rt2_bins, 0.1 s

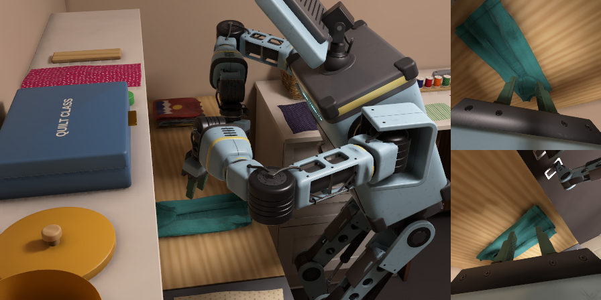R 372 -116 131, 8 28 -96, -88 47 6, 40. L 495 53 145, 19 -16 -97, 68 74 1, 40. Base. Camera 601 1244 990, -13 -85 -52, -99 16 -1

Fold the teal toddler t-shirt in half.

0 127 130 126 127 125 133 162 121 127 126 130 128 117 162 128 128 128
